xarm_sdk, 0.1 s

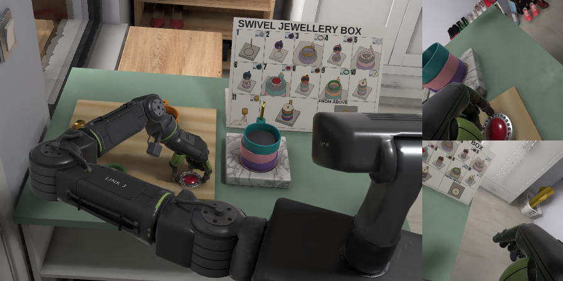R 381 -142 321, 0 0 -100, 100 0 0, 96, tips 15 -12 123, 21 106 124, 4 106 125, -13 107 122, -28 104 102. L 404 375 23, 1 0 -100, -35 94 0, 33, tips 15 -14 124, 15 -80 125, 6 -44 68, -10 -40 60, -20 -39 55. Base. Camera -504 105 951, 74 19 -65, 30 -95 7
right.set_servo_cartesian([381.0, -141.6, 320.8, -179.9, 0.1, 90.0])
right.set_gripper_position(850)
right.move_thumb(15.0, -12.0, 123.1)
right.move_index(21.1, 105.7, 124.2)
right.move_middle(3.9, 106.3, 125.3)
right.move_ring(-12.5, 106.7, 121.6)
right.move_little(-28.1, 104.4, 102.2)
left.set_servo_cartesian([404.1, 374.8, 22.6, -179.8, 0.6, -159.7])
left.set_gripper_position(293)
left.move_thumb(15.3, -13.8, 124.4)
left.move_index(15.0, -79.7, 125.4)
left.move_middle(6.4, -44.0, 68.2)
left.move_ring(-9.6, -39.5, 60.4)
left.move_little(-20.5, -39.0, 54.6)
base.move(0.0, 0.0, 0.0)

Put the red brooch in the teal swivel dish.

right.set_servo_cartesian([381.2, -141.4, 320.8, -180.0, 0.0, 90.0])
left.set_servo_cartesian([403.8, 375.2, 26.3, -179.9, 0.5, -159.7])
left.set_gripper_position(160)
left.move_thumb(15.1, -23.7, 123.4)
left.move_index(15.8, -69.8, 124.4)
left.move_middle(6.4, -44.0, 66.1)
left.move_ring(-9.7, -40.6, 57.9)
left.move_little(-20.5, -39.1, 53.0)
base.move(0.1, 0.0, 0.0)
